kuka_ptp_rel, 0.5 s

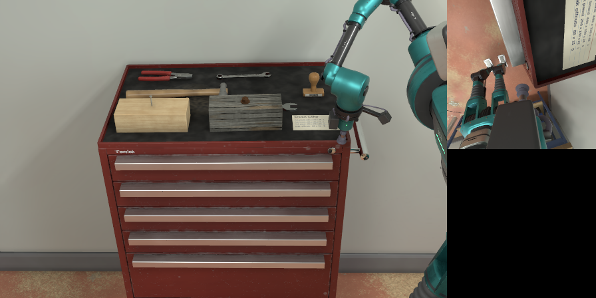R joints -14 131 9 136 -88 56 -119, 240 -262 990, 6 -17 -98, 0 -99 17, 40. Torso joints 477. Camera 451 1037 1887, 6 -81 -58, -100 -5 -4

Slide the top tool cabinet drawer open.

PTP_REL {A1 -7.64, A2 2.54, A3 2.32, A4 -0.23, A5 -6.38, A6 -2.40, A7 7.31}
